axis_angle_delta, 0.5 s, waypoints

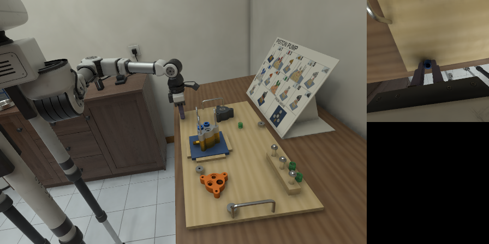R 649 134 34, 0 0 -100, -34 -94 0, 19. Base. Camera 377 -665 504, 27 81 -52, 90 -41 -17

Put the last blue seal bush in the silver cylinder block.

position: -0.1 -1.6 7.6; rotation: 0.10 0.14 -0.98 8.5; gripper: 0.9
base: 0.0 0.0 0.0
